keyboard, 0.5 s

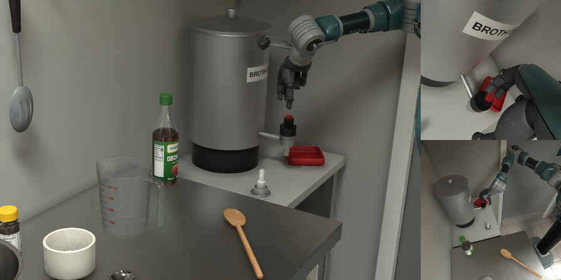R 219 532 1772, 0 100 -1, -9 1 100, 60, tips 15 10 125, 23 84 125, 6 85 125, -10 40 66, -21 39 60. Base. Camera 776, 1 35 94, 100 -3 0

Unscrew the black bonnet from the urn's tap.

> d14 f25 w56 e7
